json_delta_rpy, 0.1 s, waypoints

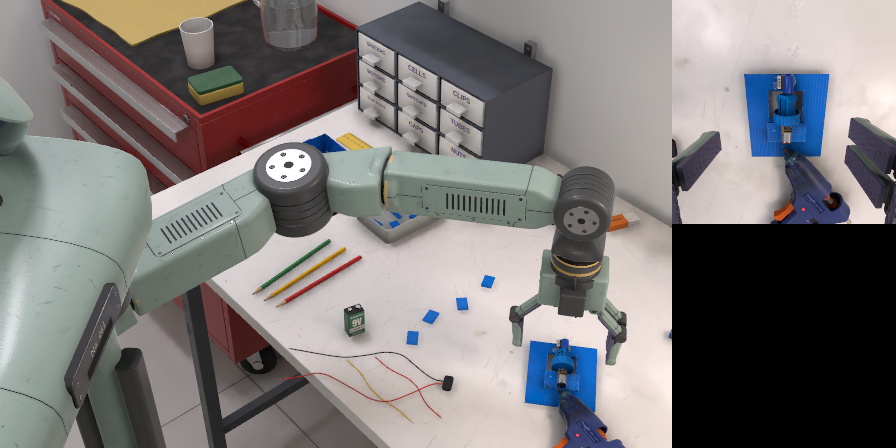R 425 -636 64, 0 0 -100, -10 -99 0, 111. Camera -553 -476 1061, 77 11 -63, 12 -99 -4

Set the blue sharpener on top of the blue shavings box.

{"arm": {"position": {"x": -1.1, "y": -2.7, "z": -21.0}, "rotation": {"roll": -0.1, "pitch": -0.3, "yaw": 0.0}}}
